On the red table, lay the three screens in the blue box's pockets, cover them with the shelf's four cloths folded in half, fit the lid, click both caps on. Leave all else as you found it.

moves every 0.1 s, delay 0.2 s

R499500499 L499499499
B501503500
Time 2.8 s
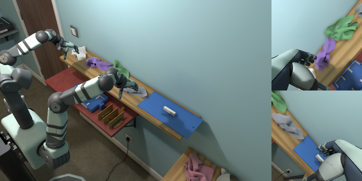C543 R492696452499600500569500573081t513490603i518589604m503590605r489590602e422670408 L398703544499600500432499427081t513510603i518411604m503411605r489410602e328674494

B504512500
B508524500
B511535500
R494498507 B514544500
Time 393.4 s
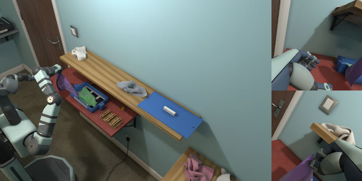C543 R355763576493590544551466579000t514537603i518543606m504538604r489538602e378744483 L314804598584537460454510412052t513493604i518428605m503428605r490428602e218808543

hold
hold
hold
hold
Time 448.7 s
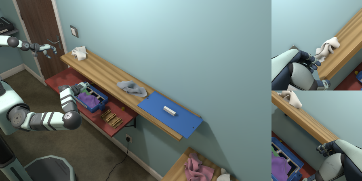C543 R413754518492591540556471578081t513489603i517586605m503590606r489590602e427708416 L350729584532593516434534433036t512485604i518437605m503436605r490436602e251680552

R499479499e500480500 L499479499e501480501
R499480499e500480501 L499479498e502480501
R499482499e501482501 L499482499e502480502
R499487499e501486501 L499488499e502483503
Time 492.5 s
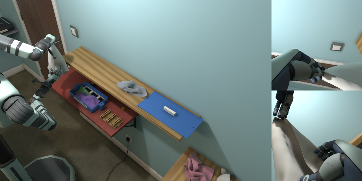C543 R360742559497474597592462492058t512504604i517575605m503575605r489575602e366778464 L362693565463569562462550422000t512460604i519455606m504465604r490462602e314647499

R503499503
R502499501
R501500500
R500500500
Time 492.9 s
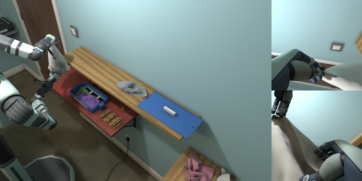C543 R362742561497474597592462493058t512504604i517575605m503575605r489575602e367778465 L362693565463569562462550422000t512460604i519455606m504465604r490462602e314647499

hold
hold
hold
hold
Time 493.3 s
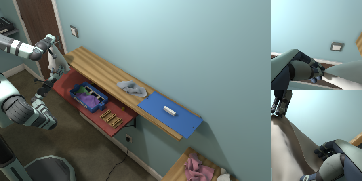C543 R362742561497474597592462493058t512504604i517575605m503575605r489575602e367777465 L362693565463569562462550422000t512460604i519455606m504465604r490462602e314647499

hold
hold
hold
hold
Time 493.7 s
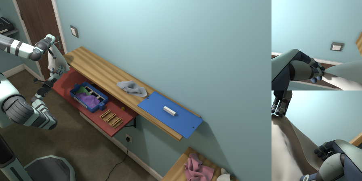C543 R362742561497474597592462493058t512504604i517575605m503575605r489575602e367777465 L362693565463569562462550422000t512460604i519455606m504465604r490462602e314647499

hold
hold
hold
hold
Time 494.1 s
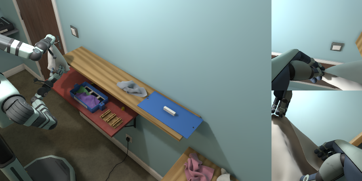C543 R362742561497474597592462493058t512504604i517575605m503575605r489575602e367777465 L362693565463569562462550422000t512460604i519455606m504465604r490462602e314647499

hold
hold
hold
hold
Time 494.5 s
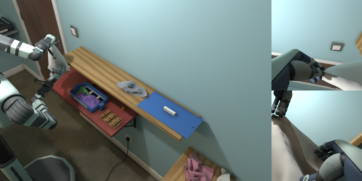C543 R362742561497474597592462493058t512504604i517575605m503575605r489575602e367777465 L362693565463569562462550422000t512460604i519455606m504465604r490462602e314647499

hold
hold
hold
hold
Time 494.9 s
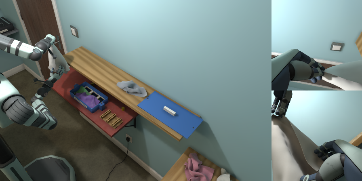C543 R362742561497474597592462493058t512504604i517575605m503575605r489575602e367777465 L362693565463569562462550422000t512460604i519455606m504465604r490462602e314647499

Rt500502500i500498500m500499500r500499500
R500499499t500505500i500495500m500495500r500495500
R501499500t500506500i500494500
R501500501t500505500i500495500m500495500r500495500 L498499498
R501500502499501499500t500505500i500495500m500495500r500495500e503497505
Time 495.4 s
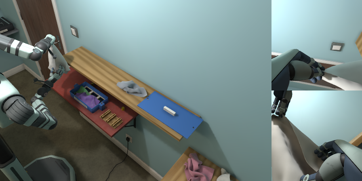C543 R362742561497474597592462493055t513505604i517573605m503573605r489574602e367777465 L362693565463569562462550422000t512460604i519455606m504465604r490462602e314647499

R502500502499502499500t500501500i500499500m500499500r500494500e504495507 L497500497
R503500502499502500500t501513499i500493500m500497500r500494500 L497500497
R503501502498502501500t502526495i500486498m500493499r500495500 L497499498
R503501503498502500500t502531491i500482496m500490498r500496500 L497499497
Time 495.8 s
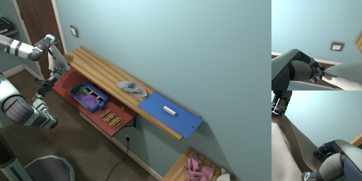C543 R363742562498475597592461491044t513511604i517567605m503568605r489567602e369776467 L362693565463569562462550422000t512460604i519455606m504465604r490462602e314647498

R503500503499502500500t499492501i500504500m500500501r500502500e502496506
R503500503499502500500i500511502m500504501e504495508 L498499497
R503500502499502500500e503495507 L498499498
R502500502 L498500498
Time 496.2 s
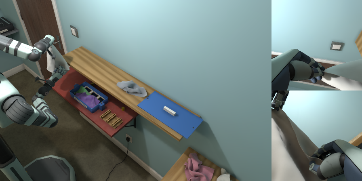C543 R365743564501477597592461490010t514535600i517553603m503561604r490562602e368775469 L361693564463569562462550422000t512460604i519455606m504465604r490462602e313647498

R501500501499501500500 L498500498
L498499498
hold
hold
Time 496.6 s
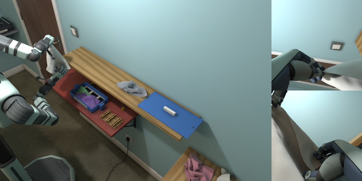C543 R366743565503479598591461488039t512514605i517565605m503566605r489565602e369774471 L360693564463569562462550422000t512460604i519455606m504465604r490462602e313646498

hold
hold
hold
hold
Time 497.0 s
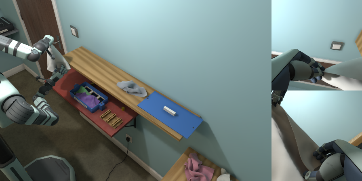C543 R366743565504479598591461488039t512514605i517565605m503566605r489565602e369774471 L360693563463569562462550422000t512460604i519455606m504465604r490462602e313646498

hold
hold
hold
hold
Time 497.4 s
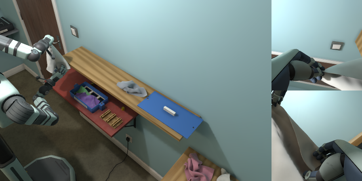C543 R366743565504479598591461488039t512514605i517565605m503566605r489565602e369774471 L360693563463569562462550422000t512460604i519455606m504465604r490462602e313646498

hold
hold
hold
hold
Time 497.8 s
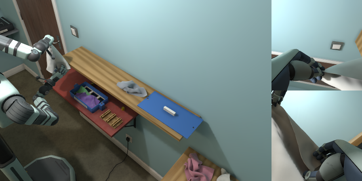C543 R366743565504479598591461488039t512514605i517565605m503566605r489565602e369774471 L360693563463569562462550422000t512460604i519455606m504465604r490462602e313646498

hold
hold
hold
hold
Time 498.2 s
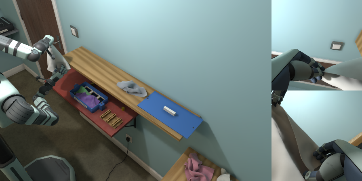C543 R366743565504479598591461488039t512514605i517565605m503566605r489565602e369774471 L360693563463569562462550422000t512460604i519455606m504465604r490462602e313646498

hold
hold
hold
hold
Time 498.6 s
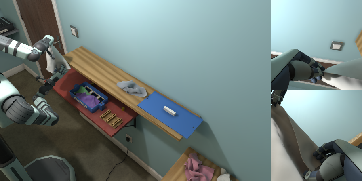C543 R366743565504479598591461488039t512514605i517565605m503566605r489565602e369774471 L360693563463569562462550422000t512460604i519455606m504465604r490462602e313646498

hold
hold
hold
hold
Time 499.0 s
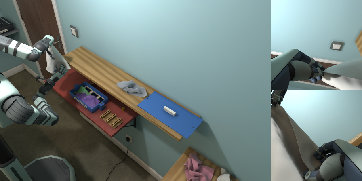C543 R366743565504479598591461488039t512514605i517565605m503566605r489565602e369774471 L360693563463569562462550422000t512460604i519455606m504465604r490462602e313646498

hold
hold
hold
hold
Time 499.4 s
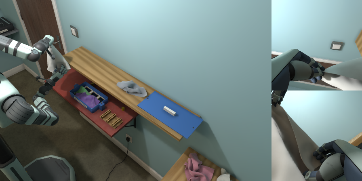C543 R366743565504479598591461488039t512514605i517565605m503566605r489565602e369774471 L360693563463569562462550422000t512460604i519455606m504465604r490462602e313646498

hold
hold
hold
hold
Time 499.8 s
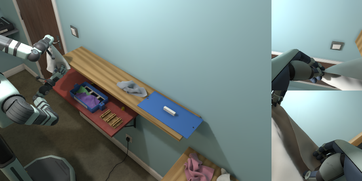C543 R366743565504479598591461488039t512514605i517565605m503566605r489565602e369774471 L360693563463569562462550422000t512460604i519455606m504465604r490462602e313646498

hold
hold
hold
hold
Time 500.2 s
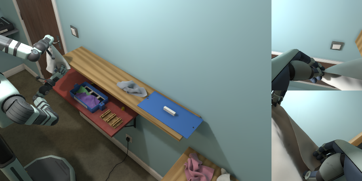C543 R366743565504479598591461488039t512514605i517565605m503566605r489565602e369774471 L360693563463569562462550422000t512460604i519455606m504465604r490462602e313646498

hold
hold
hold
hold
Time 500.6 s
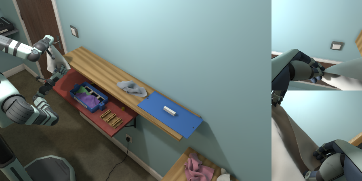C543 R366743565504479598591461488039t512514605i517565605m503566605r489565602e369774471 L360693563463569562462550422000t512460604i519455606m504465604r490462602e313646498

hold
hold
hold
hold
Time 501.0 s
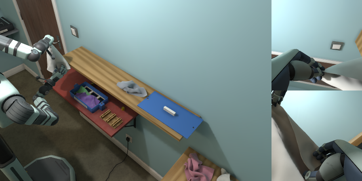C543 R366743565504479598591461488039t512514605i517565605m503566605r489565602e369774471 L360693563463569562462550422000t512460604i519455606m504465604r490462602e313646498

hold
hold
hold
hold
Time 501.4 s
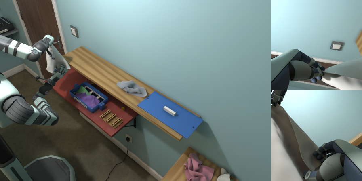C543 R366743565504479598591461488039t512514605i517565605m503566605r489565602e369774471 L360693563463569562462550422000t512460604i519455606m504465604r490462602e313646498

Rt500504500i500498500m500498500r500498500
Rt500506500i500495500m500495500r500495500
Rt500506500i500495500r500495500
Rt500505500i500495500m500495500r500495500
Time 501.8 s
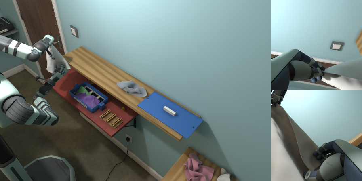C543 R366743565504479598591461488037t512515605i517564605m503565605r489564602e369774471 L360693563463569562462550422000t512460604i519455606m504465604r490462602e313646498

Rt500504500i500494500m500495500r500495500
Rt500504500i500494500m500495500r500495500
Rt500504500i500494500m500495500r500495500
Rt500504500i500494500m500495500r500495500
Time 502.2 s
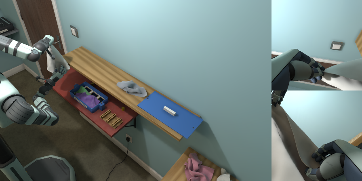C543 R366743565504479598591461488024t512521605i517557606m503558605r490558602e369774471 L360693563463569562462550422000t512460604i519455606m504465604r490462602e313646498

Rt500504500i500494500m500495500r500495500
Rt500505500i500494500m500495500r500494500
Rt500505500i500494500m500495500r500494500
Rt500505500i500494500m500495500r500494500
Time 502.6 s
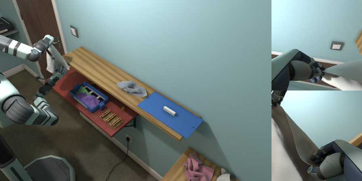C543 R366743565504479598591461488013t513526605i517550606m503552605r490552602e369774471 L360693563463569562462550422000t512460604i519455606m504465604r490462602e313646498

Rt500505500i500493499m500495500r500494500
Rt500505500i500493499m500495500r500494500
Rt500506500i500494498m500495500r500494500
Rt500507500m500494500r500495499
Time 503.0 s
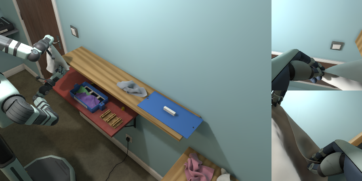C543 R366743565504479598591461488001t513531605i518543606m503546605r489544603e369774471 L360693563463569562462550422000t512460604i519455606m504465604r490462602e313646498

Rt500508499m500494500
Rt501512496i499494498m500497498
Rt503527490i498487494m501492496r500499500
Rt505538481i497481489m501489493
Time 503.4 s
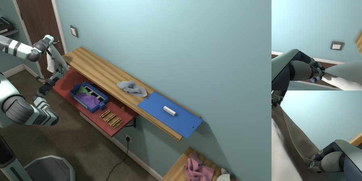C543 R366743565504479598591461488000t512532606i518541605m503541607r489539602e369774471 L360693563463569562462550422000t512460604i519455606m504465604r490462602e313646498

R500499500t506540479i497479488
Rm501488493
R500499500
R500499501m501488493
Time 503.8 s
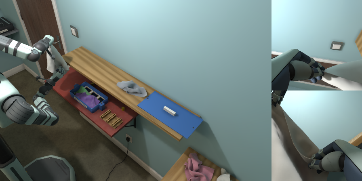C543 R366743565504479598591461488000t512536605i518541605m504542606r489538602e369774471 L360693563463569562462550422000t512460604i519455606m504465604r490462602e313646498

R500499501
R500499502
R500499502
R500498502
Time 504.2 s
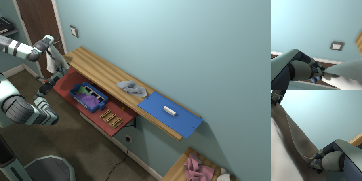C543 R367743566504479598591461488000t512537605i518542605m502539605r489538602e369774471 L360693563463569562462550422000t512460604i519455606m504465604r490462602e313646498

R500499502e503496505
R501499502
R501499501
R500499501
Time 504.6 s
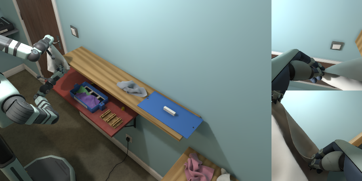C543 R367743568504479598591461488000t512537605i518542605m502540605r489538602e369773472 L360693563463569562462550422000t512460604i519455606m504465604r490462602e313646498

hold
hold
hold
hold
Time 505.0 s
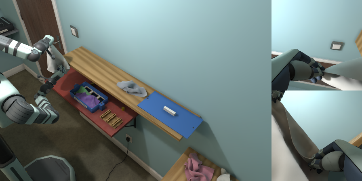C543 R367743568504479598591461488000t512537605i518542605m502540605r489538602e370772473 L360693563463569562462550422000t512460604i519455606m504465604r490462602e313646498

hold
hold
hold
hold
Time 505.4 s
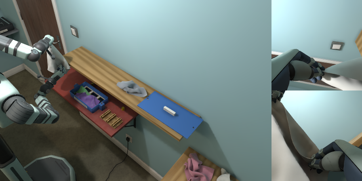C543 R367743568504479598591461488000t512537605i518542605m502540605r489538602e370772473 L360693563463569562462550422000t512460604i519455606m504465604r490462602e313646498

hold
hold
hold
hold
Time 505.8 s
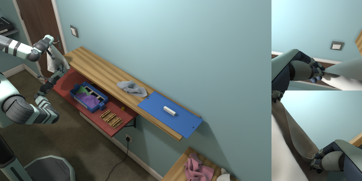C543 R367743568504479598591461488000t512537605i518542605m502540605r489538602e370772473 L360693563463569562462550422000t512460604i519455606m504465604r490462602e313646498

hold
hold
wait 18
R501500498499500499500e499503496 L499501499500501500500
R503501496498500498500e502506492 L499503499499502499500
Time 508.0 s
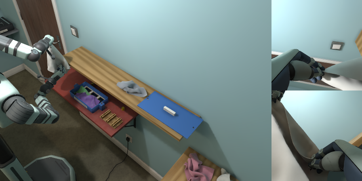C543 R367743568504479598591461488000t512537605i518542605m502540605r489538602e370772473 L360693563463569562462550422000t512460604i519455606m504465604r490462602e313646498

R505502493496499498500e507506489 L498504499498502498500
R507504491494498498500e511507484 L498506500497503497500
R510505488493498497500e513508480 L498509501497505496500
R512506487491498496500e518506479 L498511502497505495500
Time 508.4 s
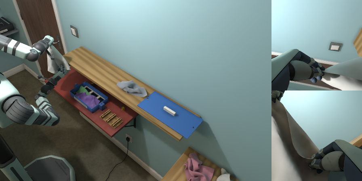C543 R369743567502484599590458491000t512537605i518542605m502540605r489538602e371774470 L360694564466571562461549422000t512460604i519455606m504465604r490462602e311646499

R512506487490498495500 L498512502496505495500
R512507486491498495500 L498512502496506495500
R513507486491498496500 L498512502496506495500
R513506486490498496500 L497513501495506495500
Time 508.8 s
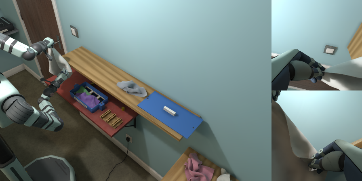C543 R374747561499497600588452500000t512537605i518542606m502540605r489538602e379776461 L360700565476576560458547423000t512460605i519455606m504465604r490462602e307643504

R513505486489498495500 L497515501495506495500
R513505486489498495500 L498516501495506495500
R513504486489497495500 L498517501496506494500
R514504486488497495500 L498518502496507494500
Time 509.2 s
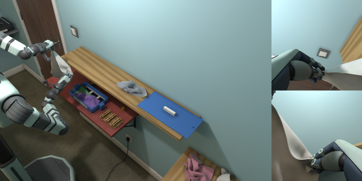C543 R380750555496513599584447510000t513537605i518542606m502540605r489538602e389775453 L360707566487582556454545424000t512460605i519455606m504465604r490462602e302642511

R513503486489498495500 L499518502495507494500
R512503486489498495500 L499518501495506495500
R512503487489497495500 L498518501495506495500
R512502488489497495500 L499518500495506494500e496507528
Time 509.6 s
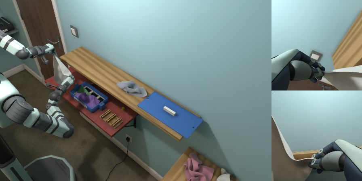C543 R386753549494530595579444523000t513537605i518542606m502540605r489538602e400771445 L360715566500586551450544425000t512460605i519455606m504465604r490462602e299642518

R510501489489498496500 L499519500496506494500e498511533
R509500489489498496500 L500519501496506495500e500511528
R509500490490498495500 L500519500496506495500e501509522
R508500490490498495500 L500519499496506495500
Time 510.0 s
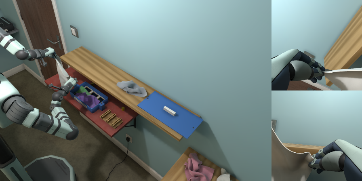C543 R392754544493546588574443535000t513538605i518543606m502539605r489538602e409765438 L361724567512589545447544427000t512460605i519455606m504465604r490462602e297645529

R508500489490497496500 L501519499496506495500
R508500490490497496500 L501519499496506495500
R507500491490498496500 L501519499496506495500
R506500492490498496500 L501519499496505495500
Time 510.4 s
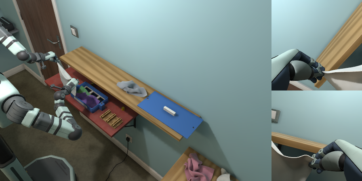C543 R396755540494559580569445547000t513538605i518543606m502539605r489538602e417756432 L362732567522590537444543429000t512460605i519455606m504465604r490462602e297649538

R505499492491498496500 L502519498496505495500
R504499493491498496500 L502519497496505495500
R503499493491497496500 L502518497496505496500
R504499493490497496500 L503518497497506496500e495519523
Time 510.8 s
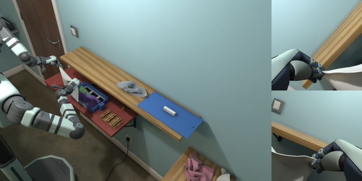C543 R400755536496570571564448556000t513538605i518543606m502539605r489538602e423746427 L363741566531590530441543431000t512460605i519455606m504465604r490462602e298655547

R504501493490498496500 L503519497497506495500
R504501494491498496500 L503518497496505495500
R504501494491498497500e504487510 L502516498496504496500
R503500495493499498500 L501512498497504497500
